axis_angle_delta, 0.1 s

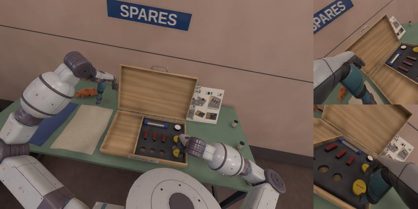R 597 -99 98, 0 1 -100, 100 1 0, 66, tips 22 15 154, 30 101 155, 6 101 155. L 681 378 381, 1 0 -100, -94 33 -1, 119, tips 21 14 152, 30 -130 154, 6 -130 154. Base. Camera 62 102 928, 74 0 -67, 11 -98 13

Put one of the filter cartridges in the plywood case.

right position: -0.1 -2.1 1.9; rotation: -0.19 -0.14 0.97 1.2; gripper: 6.6; thumb: 0.0 0.0 0.0; index: 0.0 0.1 0.0; middle: 0.0 -0.1 0.0
left position: 0.0 -0.1 0.1; thumb: 0.0 0.0 0.0
base: 0.0 0.0 0.0
